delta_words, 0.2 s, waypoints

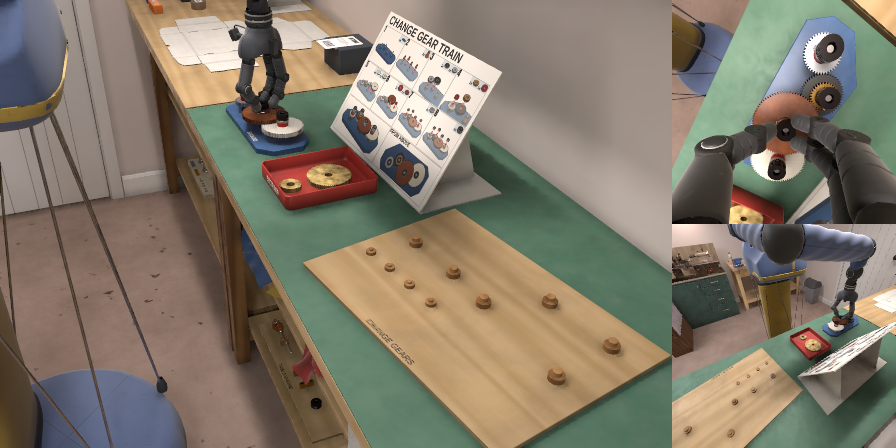R -165 630 1504, -1 100 1, 63 0 78, 16, tips 0 -20 176, 15 18 177, -15 18 177. Base. Camera 1571, 0 54 84, 100 -1 0

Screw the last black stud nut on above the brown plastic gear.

R right 1 away 1 cw 12 close 15t500511497i500492497m500491497 B500500500
